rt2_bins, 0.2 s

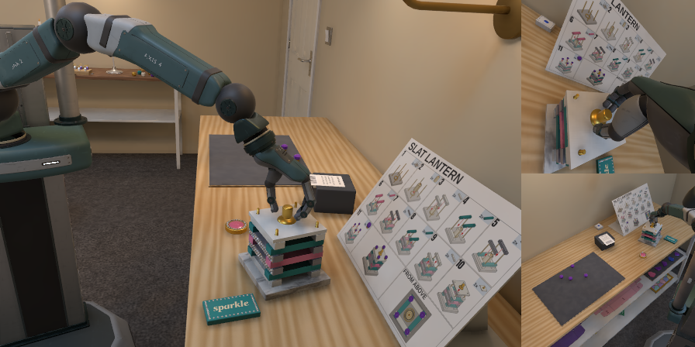R 592 519 155, 0 -1 -100, 72 69 0, 36, tips 15 21 124, 21 72 125, 4 73 125. Base. Camera 1213 110 545, -81 44 -39, 46 88 5

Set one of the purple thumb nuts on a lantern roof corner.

0 121 132 140 128 128 131 150 128 127 128 128 130 128 128 128 128 128 128 128
